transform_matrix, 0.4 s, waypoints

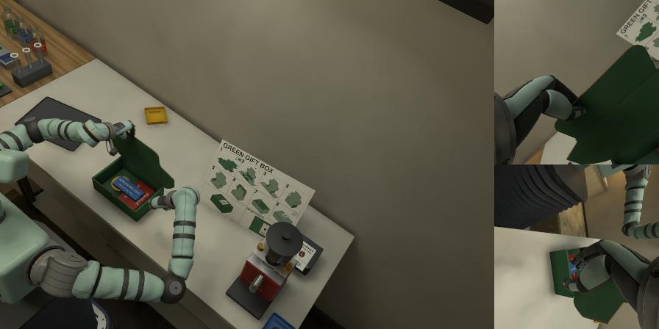R 466 -210 1021, 33 17 -93, -52 85 -3, 30, tips 12 18 104, 18 61 106, 4 61 105. L 560 31 1148, 38 0 -93, -93 1 -38, 0, tips 12 -33 104, 14 -44 105, 3 -44 104. Base. Camera -137 -732 2316, 59 24 -77, 57 -80 19
right matrix: -0.789 -0.520 0.329 0.466 -0.492 0.854 0.168 -0.210 -0.368 -0.029 -0.929 1.021; gripper: 0.030; thumb: 0.012 0.018 0.104; index: 0.018 0.061 0.106; middle: 0.004 0.061 0.105
left matrix: -0.009 -0.926 0.377 0.560 -1.000 0.008 -0.004 0.031 0.001 -0.377 -0.926 1.148; gripper: 0.000; thumb: 0.012 -0.033 0.104; index: 0.014 -0.044 0.105; middle: 0.003 -0.044 0.104
base: 0.000 0.000 0.000

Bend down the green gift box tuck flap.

right matrix: -0.789 -0.520 0.329 0.466 -0.493 0.854 0.168 -0.210 -0.368 -0.029 -0.929 1.021; gripper: 0.031; thumb: 0.013 0.018 0.105
left matrix: -0.009 -0.927 0.375 0.558 -1.000 0.008 -0.004 0.030 0.000 -0.375 -0.927 1.147; thumb: 0.014 -0.051 0.096; index: 0.016 -0.031 0.099; middle: 0.003 -0.039 0.102
